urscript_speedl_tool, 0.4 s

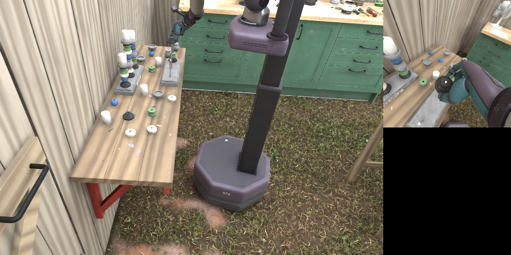R -72 605 1500, -40 91 -9, -24 0 97, 33, tips 15 14 125, 15 78 125, 6 46 62, -10 43 56, -22 41 51. Base. Camera 1625, 4 64 77, 100 -6 0

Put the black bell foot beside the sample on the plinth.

speedl(in_tool([-0.070, -0.001, 0.159, 0.00, 0.00, 0.00]), a=5)
rq_move(206)
set_thumb([0.000, 0.000, 0.000])
set_index([0.000, 0.000, 0.000])
set_middle([0.000, 0.000, 0.000])
set_ring([0.000, 0.000, 0.000])
set_little([0.000, 0.000, 0.000])
set_base([0.000, 0.000, 0.000])
